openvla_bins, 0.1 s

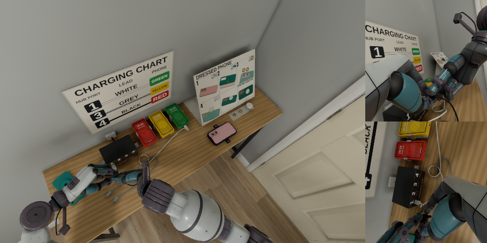R -253 223 763, -95 7 29, 29 -2 96, 12, tips 22 35 153, 23 81 155, 8 54 93. L -280 216 760, 56 10 82, -30 95 9, 0, tips 22 -44 154, 25 -69 155, 9 -55 83. Base. Camera 926, 9 -50 -86

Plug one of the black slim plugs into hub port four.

128 128 128 128 128 128 17 128 130 128 128 126 127 128 128 128 128 128 128 128 128 128 0 128 128 128 128 128 128 128 128 128 128 128 128
